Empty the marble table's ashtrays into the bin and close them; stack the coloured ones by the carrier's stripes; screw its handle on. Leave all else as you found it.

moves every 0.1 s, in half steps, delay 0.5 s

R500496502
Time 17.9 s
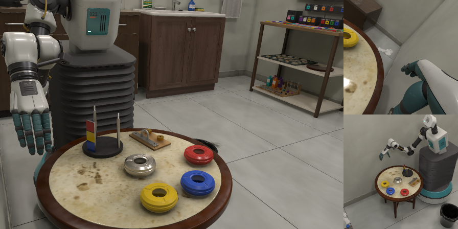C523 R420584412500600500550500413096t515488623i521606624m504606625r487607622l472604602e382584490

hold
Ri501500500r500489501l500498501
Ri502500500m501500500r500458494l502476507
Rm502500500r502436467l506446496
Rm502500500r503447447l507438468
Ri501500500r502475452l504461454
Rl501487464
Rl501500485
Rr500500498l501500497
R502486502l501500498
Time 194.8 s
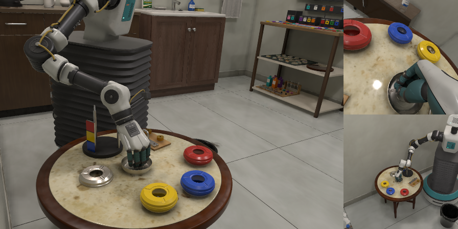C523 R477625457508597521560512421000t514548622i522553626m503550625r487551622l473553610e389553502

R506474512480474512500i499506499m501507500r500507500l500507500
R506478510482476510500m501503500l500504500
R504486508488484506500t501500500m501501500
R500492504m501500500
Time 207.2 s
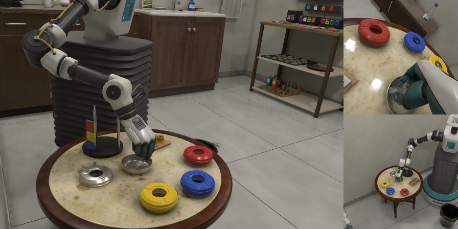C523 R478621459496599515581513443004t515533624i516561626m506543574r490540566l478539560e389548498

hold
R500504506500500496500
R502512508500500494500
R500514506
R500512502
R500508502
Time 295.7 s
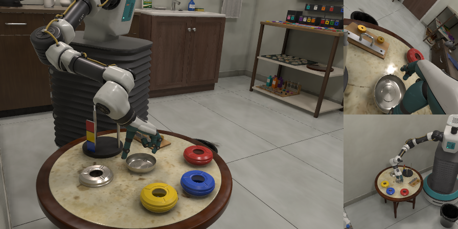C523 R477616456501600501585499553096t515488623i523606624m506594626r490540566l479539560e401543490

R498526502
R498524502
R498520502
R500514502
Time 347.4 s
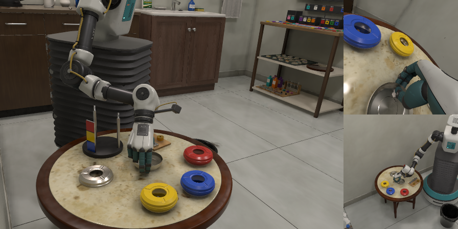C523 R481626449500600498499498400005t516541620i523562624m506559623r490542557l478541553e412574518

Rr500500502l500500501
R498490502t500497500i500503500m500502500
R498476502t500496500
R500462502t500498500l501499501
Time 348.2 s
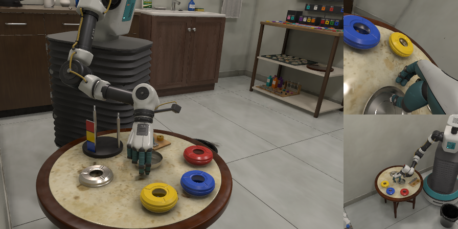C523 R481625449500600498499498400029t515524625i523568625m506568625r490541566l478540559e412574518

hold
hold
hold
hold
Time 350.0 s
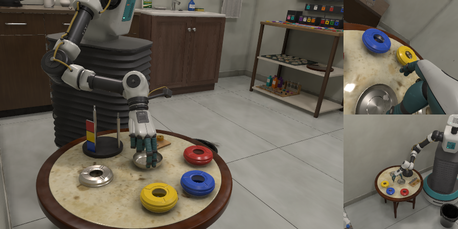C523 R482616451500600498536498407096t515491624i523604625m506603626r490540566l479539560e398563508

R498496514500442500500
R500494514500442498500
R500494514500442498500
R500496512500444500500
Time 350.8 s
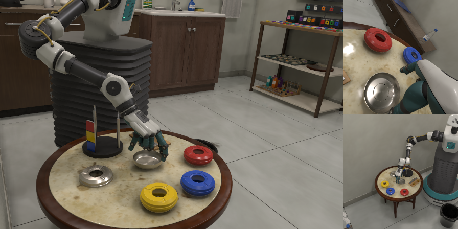C523 R482616456501600499594498465096t515488623i523601626m506606625r490540566l479539560e389539493

R502494516500442498500
R500494516500446500500
R500496514500454500500
R500496508500470500500
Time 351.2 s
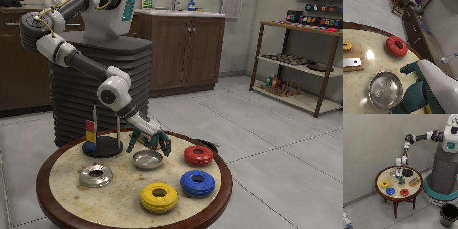C523 R482616458501600499600499504096t515488623i523601626m506606625r490540566l479539560e392534489

R498496504
hold
hold
hold
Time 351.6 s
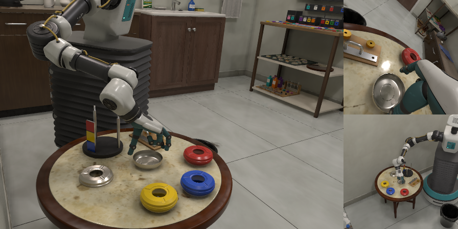C523 R482616460502600500592498539096t515488623i523601626m506606625r490540566l479539560e398540490

R498510500
R496524500
R496530500
R498524500
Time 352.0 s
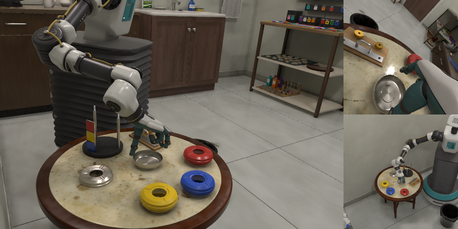C523 R483616462502600501584498554096t515488623i523601626m506606625r490540566l479539560e401544490

R498520502
R500518504
R500510502
hold
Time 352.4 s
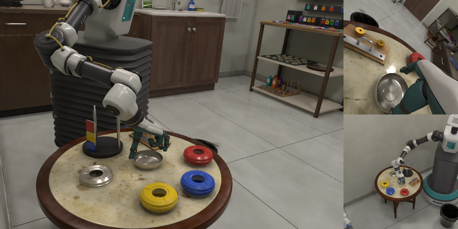C523 R482619461502600501584498554096t515488623i523601626m506606625r490540566l479539560e402546492

Ri501505498
Ri501506498
Ri501506498
Rt500503501i500502500m500488500
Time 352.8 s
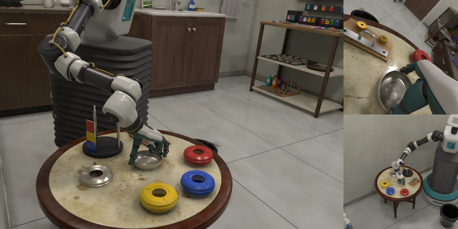C523 R482624461502600501584498554096t515488623i523602626m506606625r490540566l479539560e405551494

hold
Rm500488500
Rt500507502i500495502m500502500l500500499
Rt500517504i500491503m500499501r500500498l500500498
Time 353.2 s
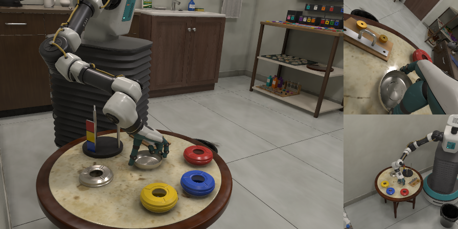C523 R482625461502600501584498554096t515487623i524603625m506606625r490540566l479539560e405551494

Rt500526504i499487503m500494500r500500497l501500497
Ri499488503m500489501
R498496502t501521503i499487502m500487500r500500497l501500497
R500488506r500500497
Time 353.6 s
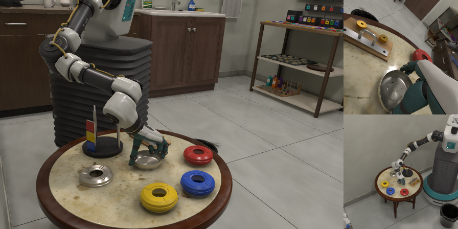C523 R482625461502600501584498554096t515488623i524605624m506598625r490540566l479539560e405551494

R506472512i499487503l500500497
R520464532t500521503r500500497
R538466560500498500500
R552472582i499488502m500489500r499501497l500501498
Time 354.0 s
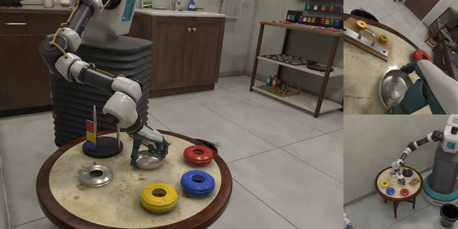C523 R482625461502600501584498554093t515494625i524603625m506600626r490540563l480539557e405551494

R560474590500498500500
R560474590500498500500
R558472588
R558474590500498500500i499490502r500501499l500501499
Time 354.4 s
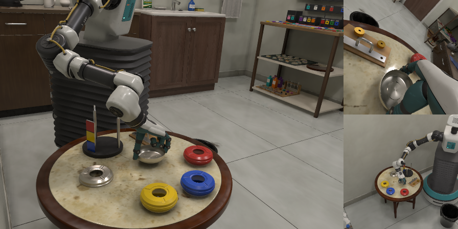C523 R484621464502600501584498554093t515493624i524601626m506599626r491540560l479539554e403549493

R558474590
R558474588500498500500
R556474584500496500500r500501499l500501499
R550478574
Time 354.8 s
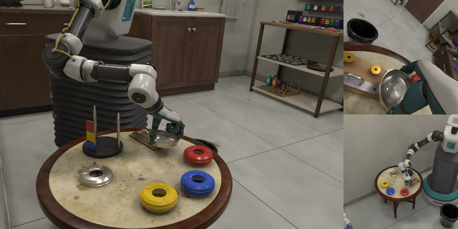C523 R497615484501600501583499556092t515492624i524600626m506599626r490541558l479540552e405557499

R536484556
R520488534
hold
R500496504
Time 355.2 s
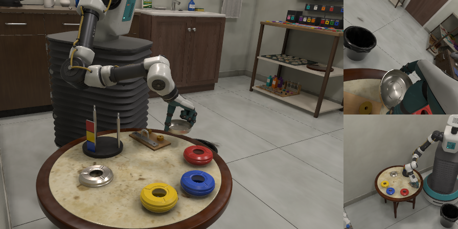C523 R509611502501600501582499557092t515492624i523600626m506599626r490542557l478541551e415571512

hold
hold
hold
hold
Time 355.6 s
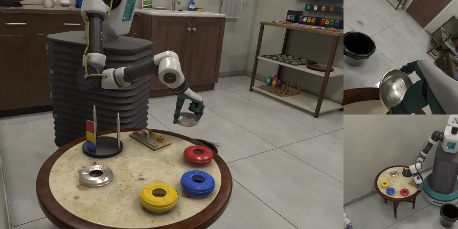C523 R516608511501600501582499558092t515492624i523600626m506599626r490542556l478542551e426578524

B500500503
B500500514
B500500528
B500500543
B500500554
B500500565
B500500570
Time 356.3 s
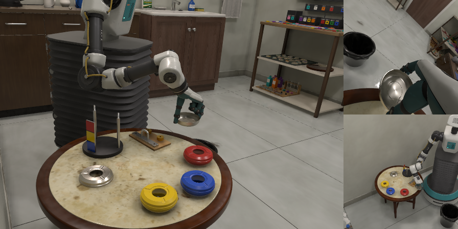C523 R516608512501600501582499558092t515492624i523600626m506599626r490542556l478542551e426579524

B500500574
B500500574
B500500570
B500500564
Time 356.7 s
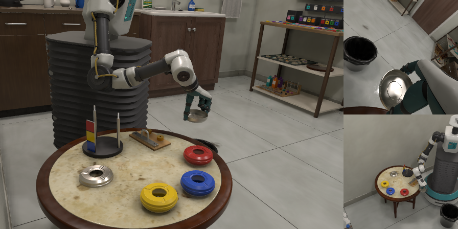C523 R527608524501600501574499567092t515492624i523600626m506599626r490542556l478542551e436579526

B500500553
B500500540
B500500526
B500500512
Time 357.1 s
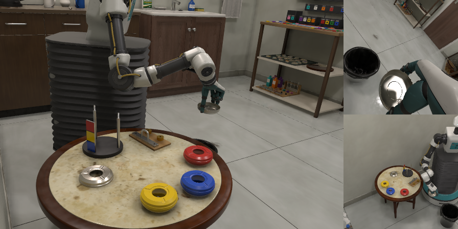C523 R543608549501600501558499581092t515492624i523600626m506599626r490542556l478542551e454579531

hold
hold
hold
hold
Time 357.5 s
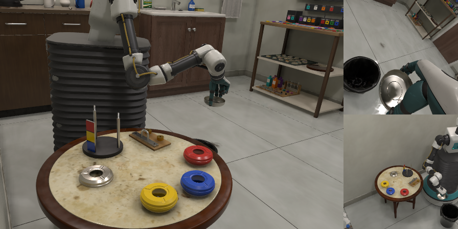C523 R551608570500600501544499590092t515492624i523600626m506599626r490542556l478542551e466579538

R492514514500504500500
R484536530500508498500
R472562552504516500500
R466576568508522506500
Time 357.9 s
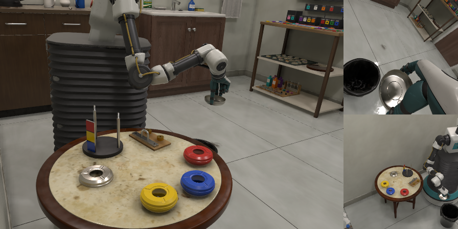C523 R552608572500600501542499591092t515492624i523600626m506599626r490542556l478542551e467579539

R464578576516524518500
R468566576526524528500
R474550564534522536500
R480536552538522540500
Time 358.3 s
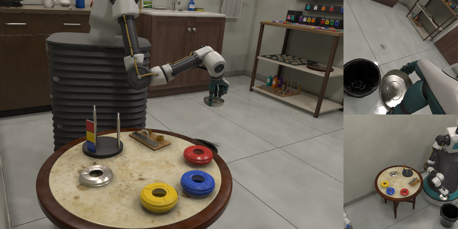C523 R551612575501600501545498589092t515492624i523600626m506599626r490542556l478542551e465581543

R488522540538520542500
R488516536536520544500
R490512530536520544500
R488510528536520544500
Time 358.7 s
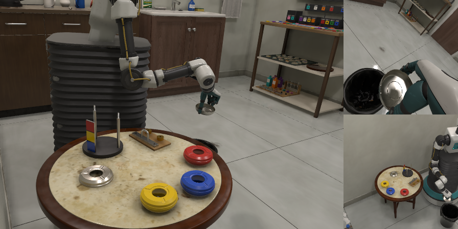C523 R544626588493599510557496582092t515492624i523600626m506599626r490542556l478542551e457585558

R490508524536520546500
R492508520534520546500
R494506514534520544500
R494506512534522544500
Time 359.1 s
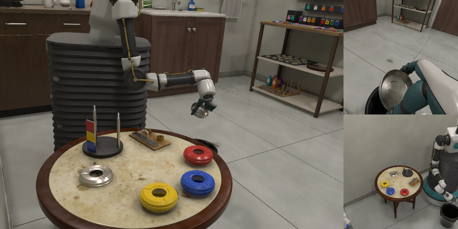C523 R539634601466584542572495569092t515492624i523600626m506599626r490542556l478542551e461585558

R494504508532522544500
R496504506532522546500
R496502502532524546500
R498502502532524544500
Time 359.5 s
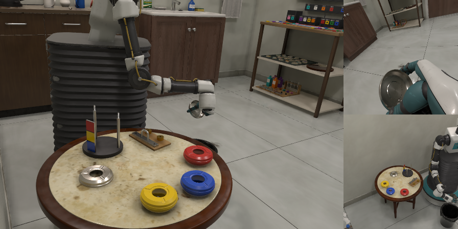C523 R537635607450557566581504558092t515492624i523600626m506599626r490542556l478542551e466584556

R498500500534524544500
R500500500534526544500t501520503i500490502r500501500
R500498496534524544500
R502496496536524542500
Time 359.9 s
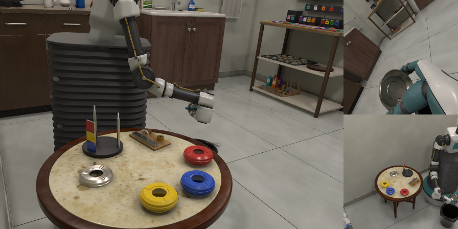C523 R536636609449521583586519547092t515492624i523600626m506599626r490542556l478542551e470582555

R502494496538524540500
R500496496536524540500
R500494494534520534500
R500494494528516528500
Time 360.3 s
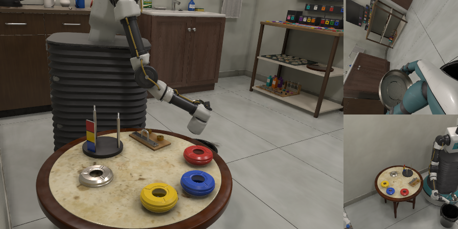C523 R537635609464485592585537539092t515492624i523600626m506599626r490543556l478542551e472582555

R500494498516510516500
R498496500506504506500
hold
hold
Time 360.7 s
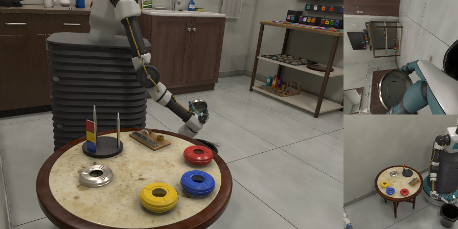C523 R538634608489454588578551536092t515492624i524600626m506599626r490543556l478542551e474581556

hold
R504488492488492484500
R508478482476484470500
R514472474466480460500
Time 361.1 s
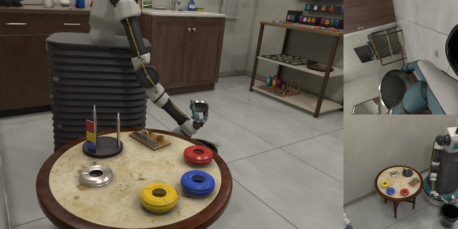C523 R539633607503442581573557538092t515492624i524600626m506599626r490543556l478542551e474581557

R510474472464478456500
R514472472464478452500
R512472474464476452500
R512470474464476452500
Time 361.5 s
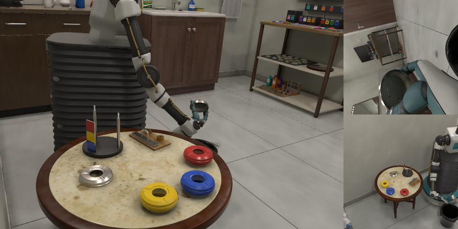C523 R539633607500444583575555538092t515492624i524600626m506599626r490543556l478542551e475581556

R512470474464476452500
R512470474466478454500
R512470476466476454500
R510470476466476454500
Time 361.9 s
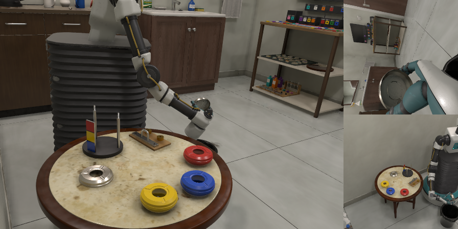C523 R541629601473470591584540538092t515492624i524600626m506599626r490543556l478542551e475580550

R510470476466476452500
R508472476466476454500
R508472478466476454500
R508472478466476454500
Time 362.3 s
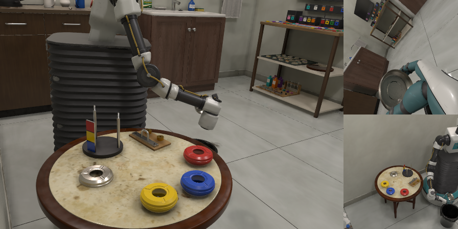C523 R543625595453506588587521545092t515492624i524600626m506599626r490543556l478542551e475578545

R508472478466476454500
R508470476466476454500
R506470476466474454500
R504470476464474454500
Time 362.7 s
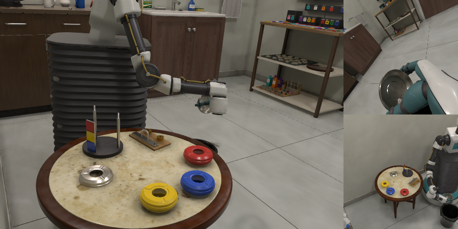C523 R545621590447544573582505557092t515492624i524600626m506599626r490543556l478542551e475577541

R504468478464476454500
R504468476464476454500
R504468476466474456500
R504470478470476462500
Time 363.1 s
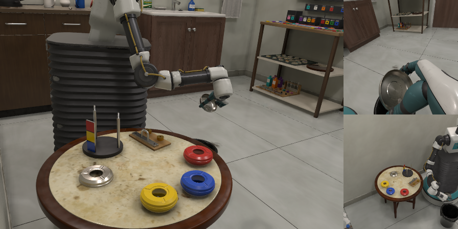C523 R547618584455572553573496568092t515492624i524600626m506599626r490543556l478542551e473577539

R504474482474482470500
R502484488484490482500
hold
hold
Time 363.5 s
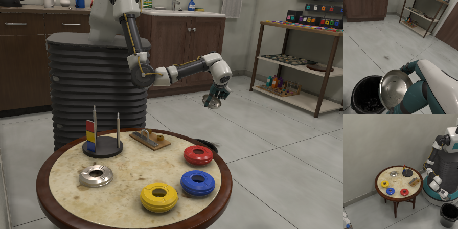C523 R550613578476594524557493582092t515492624i524600626m506599626r490543556l478542551e470578538

R500498502500500500500
hold
R498496502
hold
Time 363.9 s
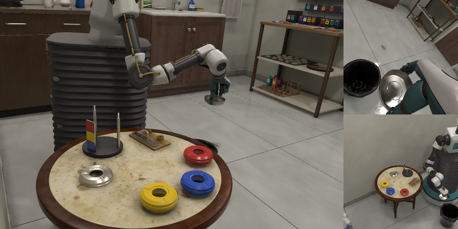C523 R552608572500600501543499590092t515492624i524600626m506599626r490543556l478542551e468578539

hold
B500500493
Rt501519503i498489502m500488501 B500500480
B500500465
B500500452
B500500441
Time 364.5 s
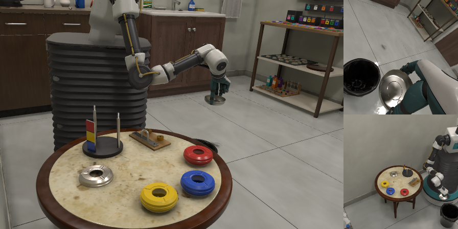C523 R552608572500600501542499591092t515492624i524600626m506599626r490543556l478542551e468578539

B500500433
B500500428
B500500425
B500500427
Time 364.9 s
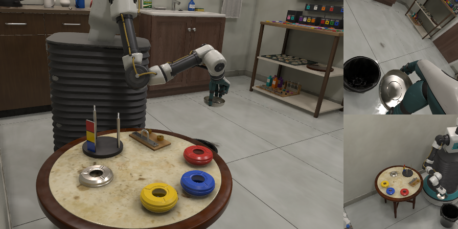C523 R550608565500600501547499588092t515492624i523600626m506598626r490543556l478542551e464578536

B500500431
Rt499519503i500490502m500489500 B500500436
B500500445
B500500458
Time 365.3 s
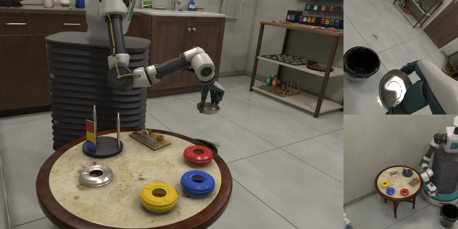C523 R541608544500600501561499579092t516492624i523600626m506598626r490543556l478542551e449578529

B500500471
B500500486
hold
hold
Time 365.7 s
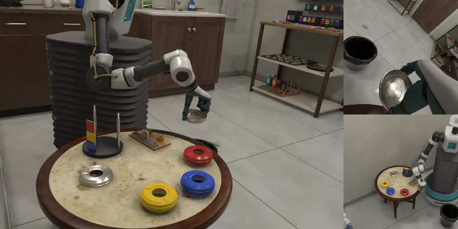C523 R522608518501600501578499563092t516492624i523600626m506598626r490543556l478542551e432578525

hold
hold
R488500484
R474504464
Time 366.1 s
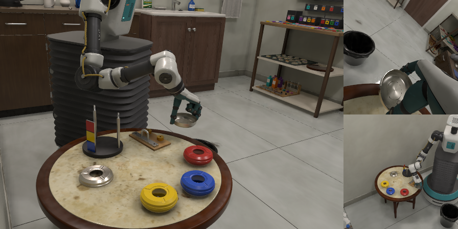C523 R513608509501600501583499555092t515492624i523600626m506598626r490543556l478542551e424578524

R458510440
R448512424
R442514414500502500500
R442514412
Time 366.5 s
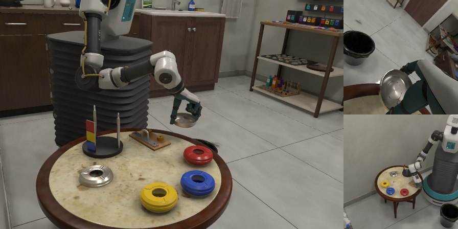C523 R513608509501600501583499555092t515492624i523600626m506598626r490543556l478542551e424579524

R440516412
R440514414
R440516412
R442514412500502498500
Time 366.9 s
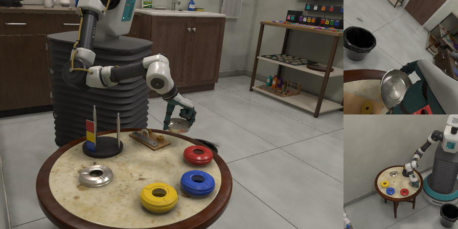C523 R507610500501600501583499555092t515492624i523600626m506598626r490543556l478542551e414571512

R442514414t498519503i500490502
R440514414498502500500
R444516420
R454518432
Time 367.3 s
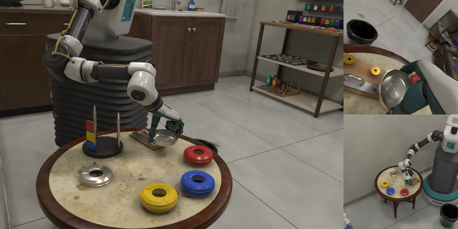C523 R494614479501600501584499555092t515492624i523600626m506598626r490543556l478542551e404558499

R472522462
R490522490t501519503
R498514502
hold
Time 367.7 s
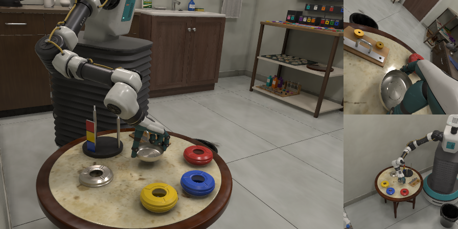C523 R483618463502600501584498554092t514492624i524600626m506598626r490543556l478542551e402550493

hold
Rt502519503i499490502
hold
hold
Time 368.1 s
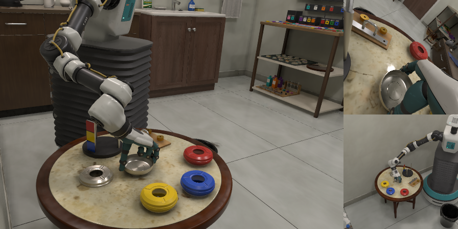C523 R475624451502600501584498554092t513492624i524600626m506598626r490543556l478542551e407551493

Rt501514503i499493502m500492500
Rt500505501i500497500m500497500
Rt499499500i500501500m500501500
Rt499498499i500503499m500504500
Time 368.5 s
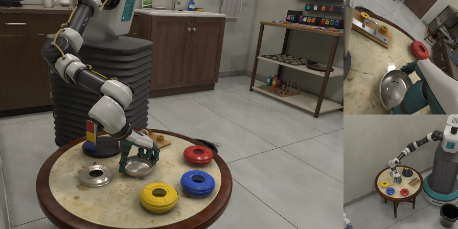C523 R475624451501600501584498554092t514492624i524600626m506598626r490543556l478542551e408551493

Rt500497499i500504499m500505500
hold
Rm500503500r500499501l500499501
Ri500501500m500502500r500500503
